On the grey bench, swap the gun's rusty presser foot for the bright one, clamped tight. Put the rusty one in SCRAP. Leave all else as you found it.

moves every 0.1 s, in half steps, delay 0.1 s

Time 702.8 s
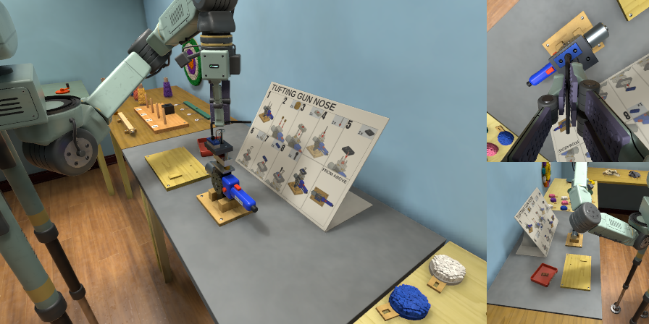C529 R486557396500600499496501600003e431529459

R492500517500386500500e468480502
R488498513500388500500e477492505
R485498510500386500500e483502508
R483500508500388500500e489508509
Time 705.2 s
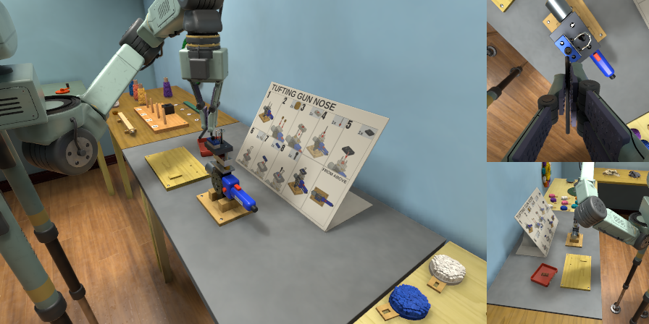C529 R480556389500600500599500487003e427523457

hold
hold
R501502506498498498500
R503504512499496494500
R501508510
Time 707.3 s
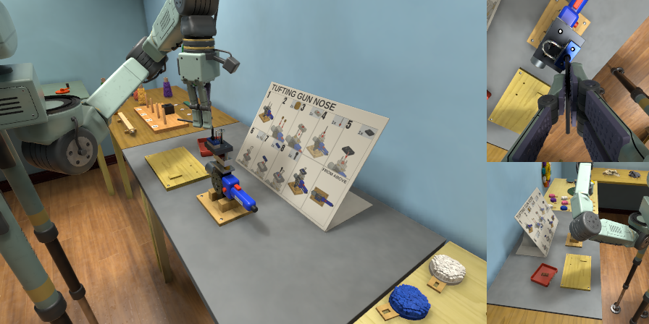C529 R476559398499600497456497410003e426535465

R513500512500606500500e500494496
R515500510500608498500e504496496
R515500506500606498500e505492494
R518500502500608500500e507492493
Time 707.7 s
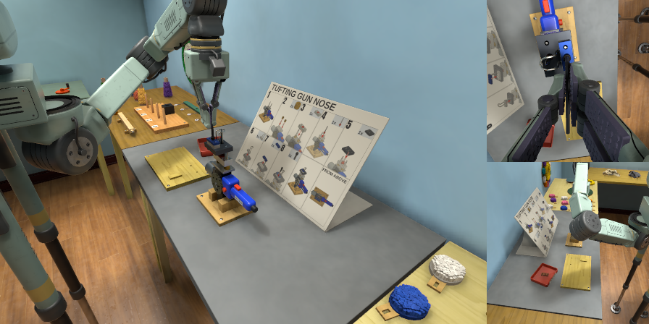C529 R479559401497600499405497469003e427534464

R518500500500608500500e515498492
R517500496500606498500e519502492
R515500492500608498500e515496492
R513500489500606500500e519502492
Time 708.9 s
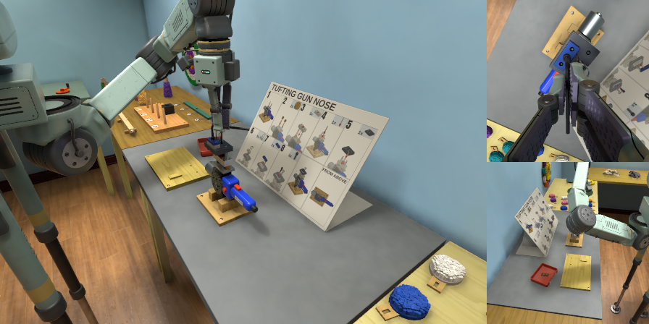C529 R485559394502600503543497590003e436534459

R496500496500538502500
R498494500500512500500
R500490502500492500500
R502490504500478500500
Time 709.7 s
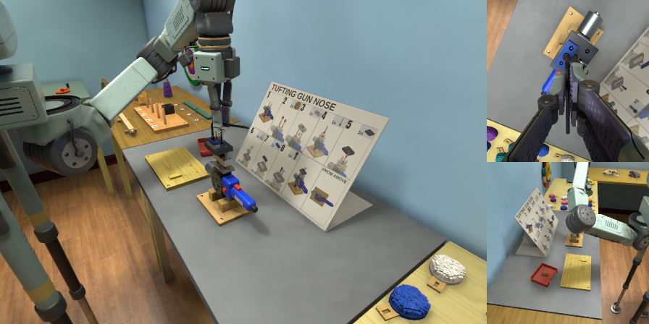C529 R485557395500600503532497595003e436534459

R498500516500394500500
R496500516500388500500e460468499
R492498517500386498500e466478502
R488498515500388498500e477494507
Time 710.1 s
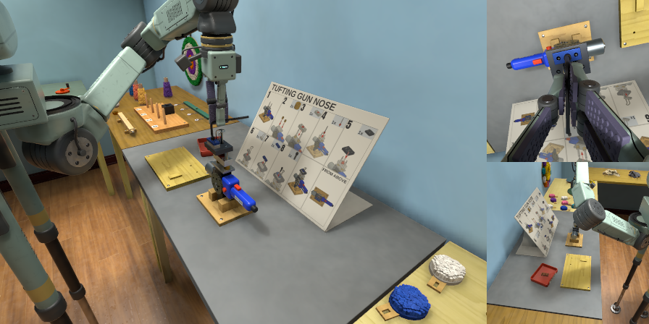C529 R485557398498600502455497589003e428525458

R485500510500386500500e485506510
R483500506500388500500e483502508
R483500504500388500500e481498506
R482498502500386500500e481498506
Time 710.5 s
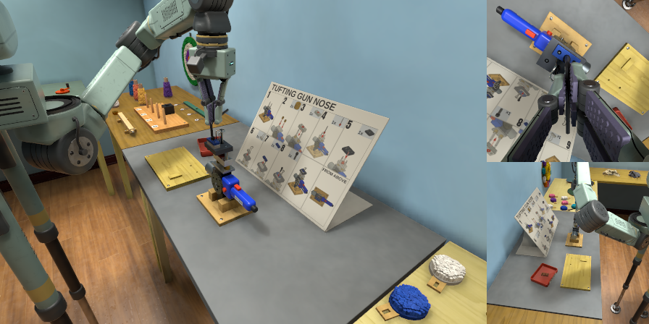C529 R482557400498600501403498526003e423525460

R480500498500388500500e483502506
R483500492500388500500e487500505
R483500488500386500500e492500503
R485500486500388500500e494498501
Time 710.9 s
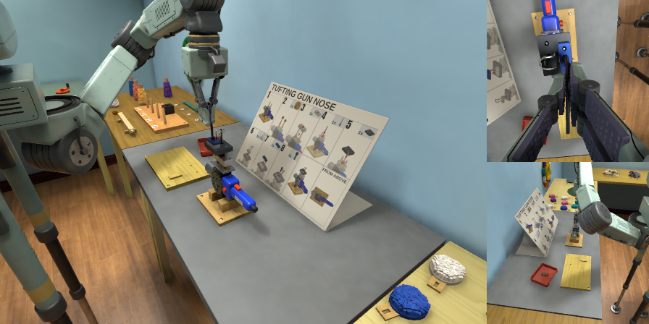C529 R478557399498600499416498445003e419524461

R490500485498388500500e502504502
R494498481498388500500e508506501
R496498479500386502500e510502497
R500500480500384502500e517502496
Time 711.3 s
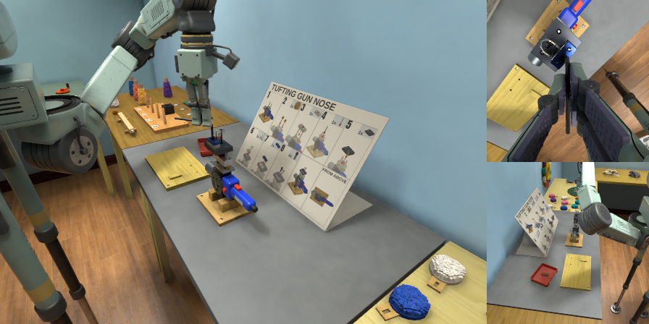C529 R476557396500600497485497401003e419525461

R504500480500386500500e517500494
R508500483500386500500e517500494
R510498483500386500500e523502493
R513500487500392500500e521500490
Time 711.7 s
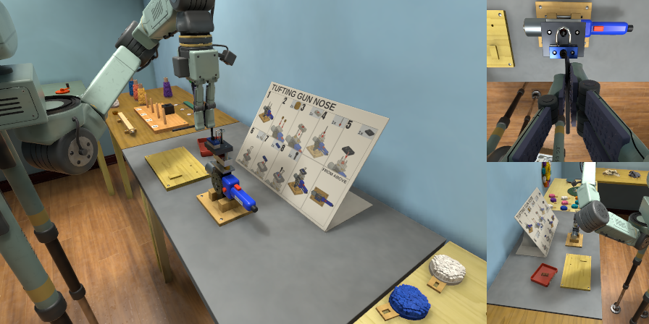C529 R477556391501600498564498423003e423525460

R515500490500400500500e521502492
R513500493500418500500e519502494
R509500495500440500500e505492492
R504500498500470500500e494490495
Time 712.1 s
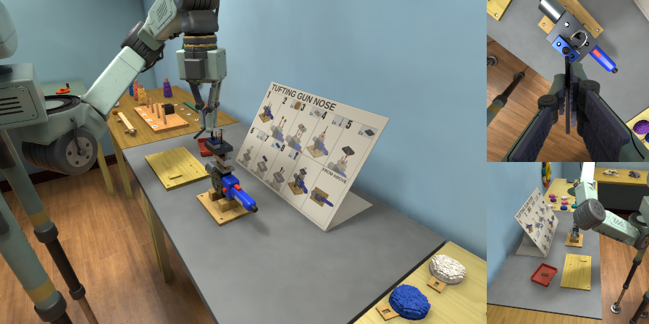C529 R480556389502600499598498479003e427525458

R502498500500490500500
hold
hold
R499502508500498498500
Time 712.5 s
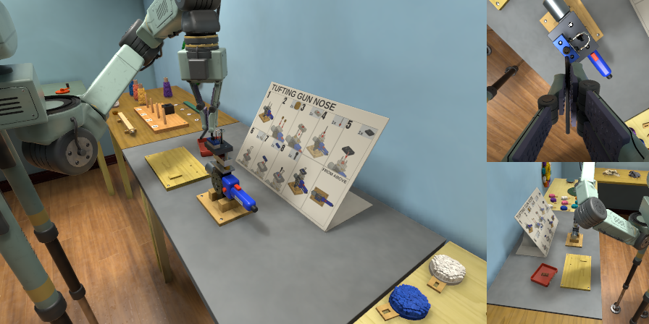C529 R480556389502600500599498488003e427523458

R500504514500496496500
R501508510
R502510502
R502510500
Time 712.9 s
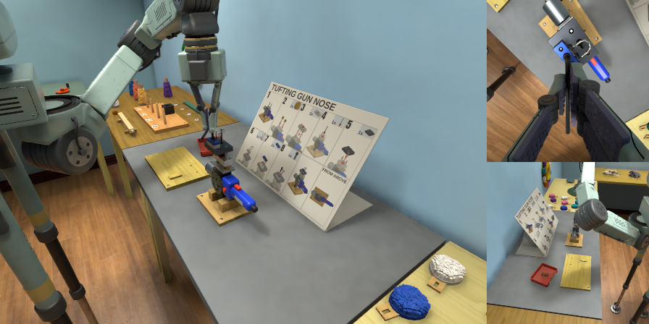C529 R480558391504600500599496490003e425524459

R500506500500502500500
R498504502500520500500
R494502503500540500500
R489500505500562500500e526544515
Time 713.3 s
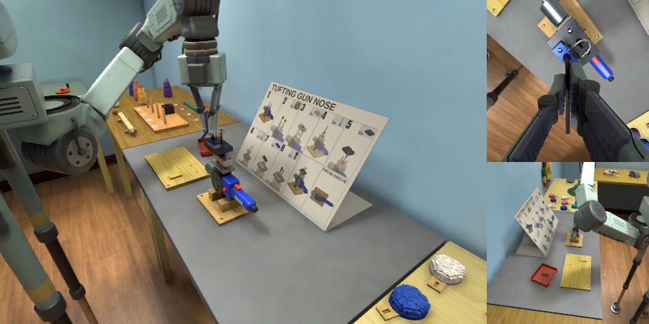C529 R480559391504600499598496480003e425526460

R487500507500580500500
R487502511500594500500e519540512
R488502513500602500500e501520508
R490500515502606500500e489506509
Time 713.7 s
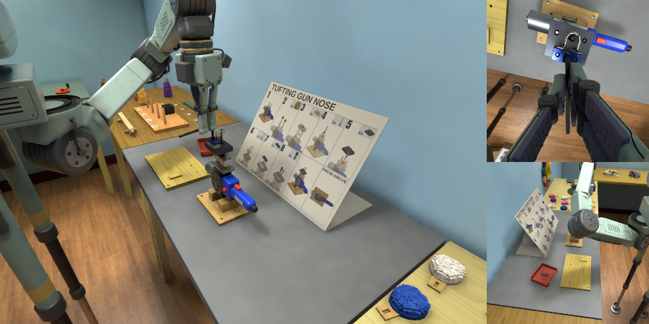C529 R477559393503600497568496427003e430535463

R494500517502608500500e483498506
R496500518500608500500e481496506
R500500518500606500500e483494504
R504500519502610500500e488490501
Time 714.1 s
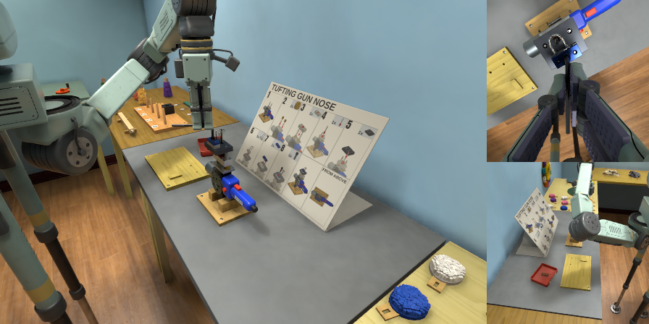C529 R476559396500600495496495400003e427536465

R506500517502610500500e500500500
R510500515502606498500e504500498
R513502513500606500500e500492496
R515500510500608500500e503492494
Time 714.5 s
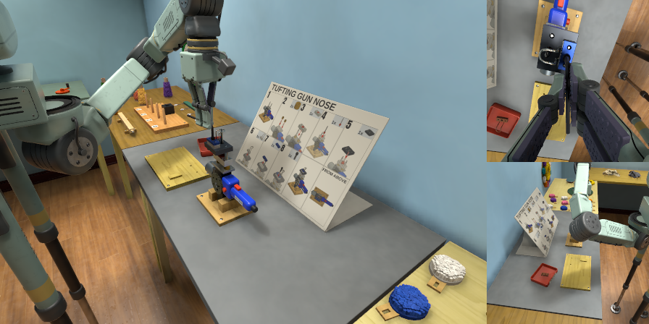C529 R478559400497600497425496434003e427535465

R517500508500606500500e509494493
R518500504500608498500e513496491
R518500500500608498500e517500492
R517500496502610498500e521500490
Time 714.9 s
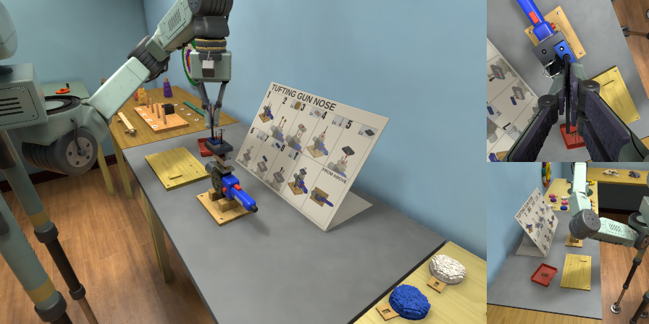C529 R481559401496600500400496508003e428534463

R517500494502608500500e515492490
R515502490500608500500e511490489
R512502487500608500500e517502492
R508500485500606500500e515502494
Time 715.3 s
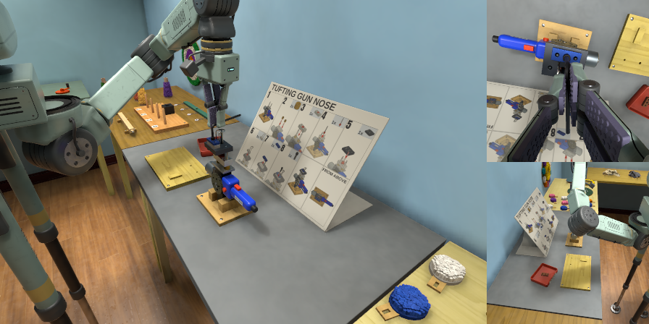C529 R485559399497600503436496577003e432533461

R506500485500608500500e509496493
R502500482500608500500e513504495
R500500484500606500500e508502497
R496502485500598500500e512512499
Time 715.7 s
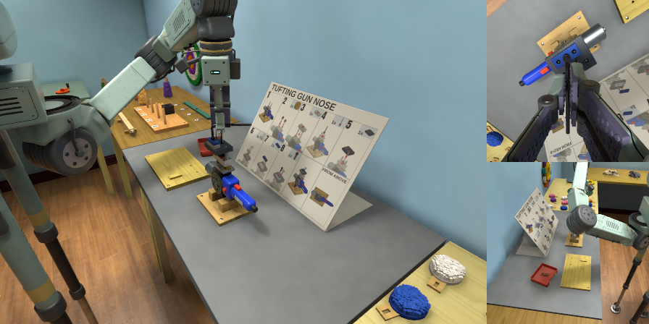C529 R486559396501600504510496599003e435533459

R495500487500584500500e520524500
R495500491500562500500
R496500496500540502500
R498496500500514500500
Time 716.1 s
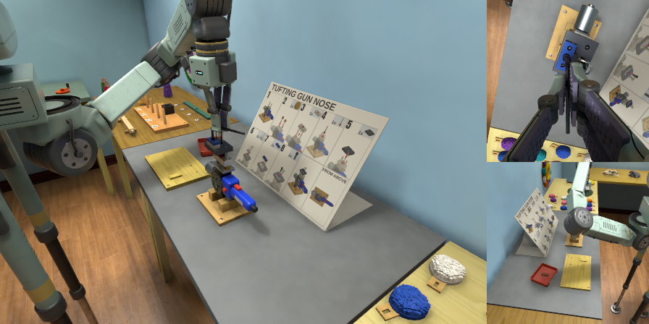C529 R485559393503600503561496579003e439537459

R500490502500492500500
R502490504500478500500
R504494504500468500500
R503498506500446500500
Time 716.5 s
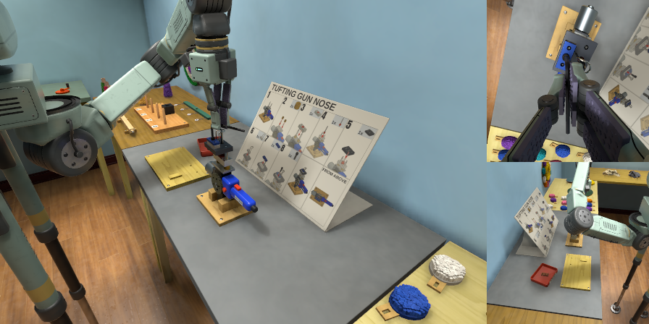C529 R485557394502600503555496583003e439537459

R503498510500424500500e464458498
R500500516500408500500e460458499
R500500518500398500500e462464500
R496500518500392500500
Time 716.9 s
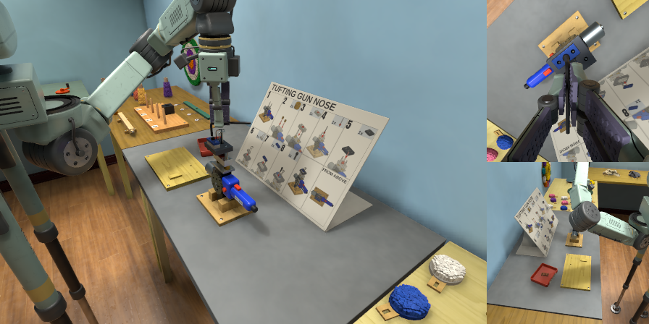C529 R485557396500600504499496600003e432529459

R492498515500392500500e466476500
R488498515500392498500e479496506
R487500513500394500500e483502508
R485500510500392500500e481500508
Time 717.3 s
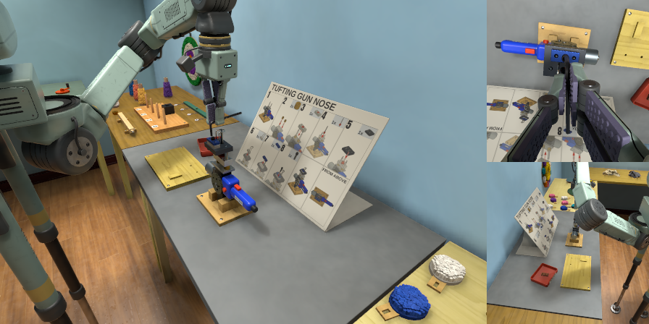C529 R484557400497600503427496569003e425524459

R483498506500394500500e483504510
R482498502500394500500e483504510
R480500500500390500500e477498507
R480500496500390500500e481500506
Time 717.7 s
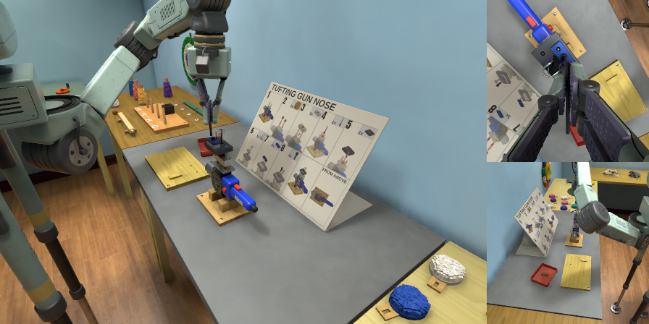C529 R480557401496600500400496497003e422525461

R481498494500392500500e483502506
R483500490500392502500e487502505
R485500486500390502500e493502505
R490500483500392500500e500504504
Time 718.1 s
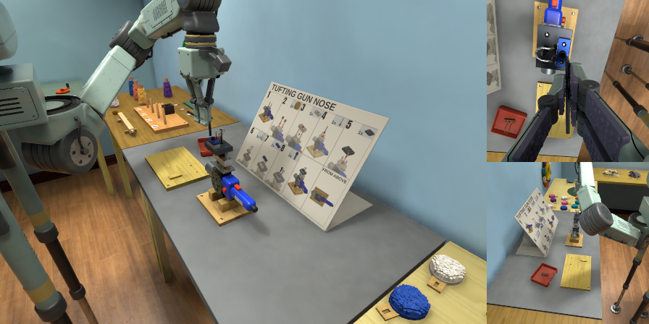C529 R476557399497600497433496425003e418525462

R492500483500394500500e504506502
R496498483500398500500e508506501
R498498484500404500500e506498497
R500500486500424500500e502496496
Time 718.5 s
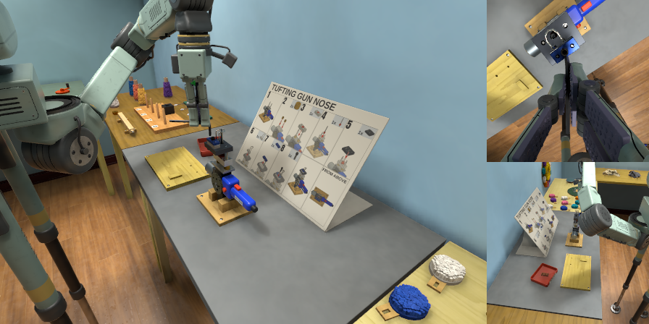C529 R474557395500600496505496400003e418525462

R501500490500444500500e504500498
R503500494500470500500e506502499
R502500498500490500500
hold
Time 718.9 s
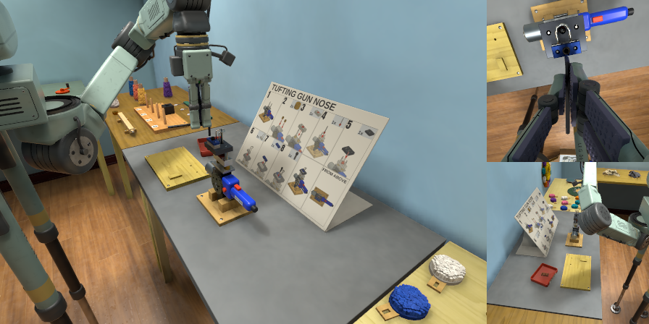C529 R475557393501600497538496407003e419525461

hold
R506502503498498500500
R511504505496498498500
R509506505
R504508502
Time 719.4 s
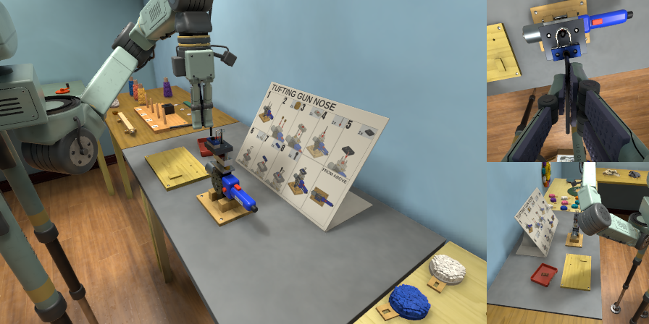C529 R476557394502600495539495408003e419526462

R500508500
R498508500500502500500
R500506502500520500500
R499504508500542500500
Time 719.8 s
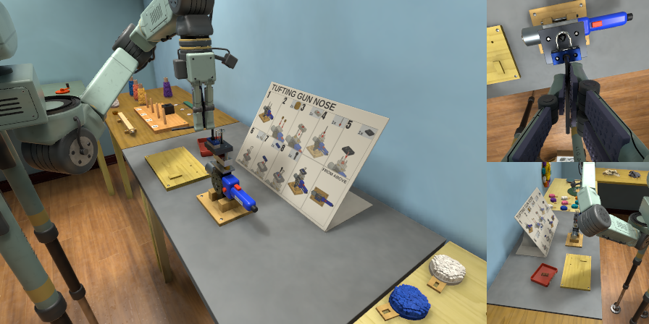C529 R476559394502600495539494408003e419527462

R499500512500564500500
R500500514500582500500
R504500517500598500500e526530505
R506502517500606500500e504502500
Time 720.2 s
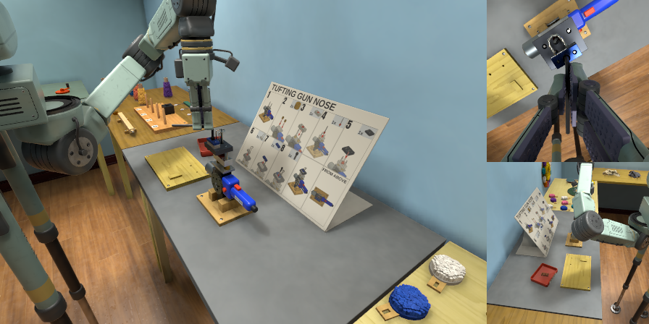C529 R476559396500600494495494400003e425535465

R508500515500608498500e502496498
R513500513502610498500e509498495
R515500510502610500500e509492491
R517500508500610500500e505486491
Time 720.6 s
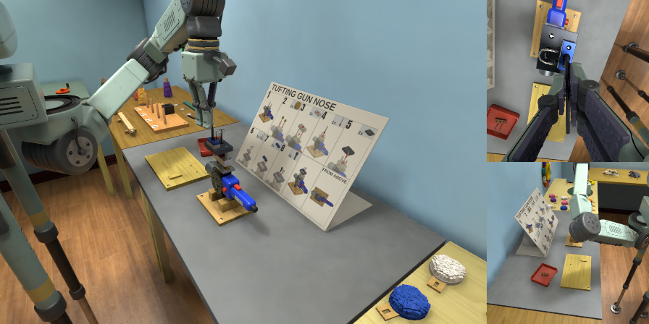C529 R478559400496600496425495434003e427536465

R518500504500612500500e509488491
R518500500500612498500e517498492
R517500496500610498500e521500490
R517500494500610500500e517496490
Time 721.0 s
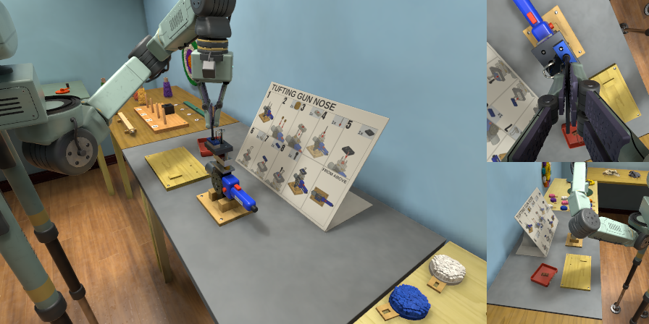C529 R481559401495600501401494510003e430534462

R515500490500612500500e513492489
R513500487500612500500e513494489
R510500485500610500500e515500492
R506500483500610500500e513502493
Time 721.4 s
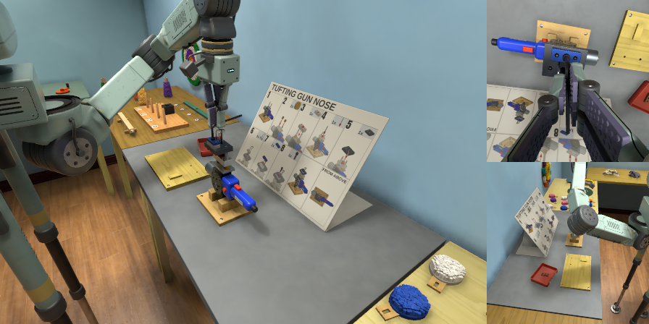C529 R485559399497600505440494580003e433533460

R502500482498612500500e511504495
R498500482500608502500e506500497
R496500485500598502500e516516500
R495500487500584500500e524528501
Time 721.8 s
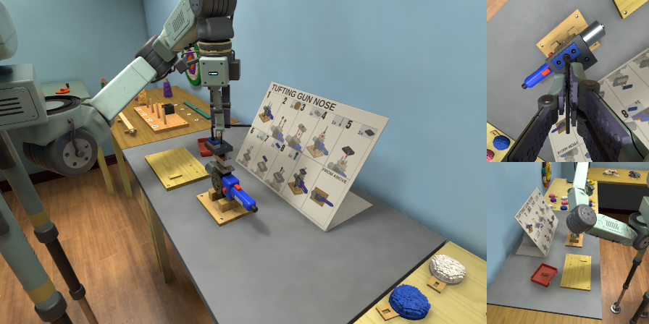C529 R486559395501600505517494598003e436533459

R495502491500562502500e512516501
R496500496500542500500e492494501
R498496500500516500500
R500490502500492500500
